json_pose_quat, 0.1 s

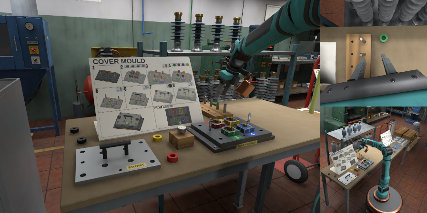R 642 -395 88, 38 -1 -92, -3 -100 0, 45. Base. Camera 81 434 315, 75 -60 -30, -62 -78 1
{"arm": {"position": [0.642, -0.395, 0.088], "rotation": [0.002, 0.981, -0.015, 0.195], "gripper": 0.045}, "base": [0.000, 0.000, 0.000]}

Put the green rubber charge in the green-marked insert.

{"arm": {"position": [0.687, -0.430, 0.067], "rotation": [0.002, 0.979, -0.005, 0.206]}}
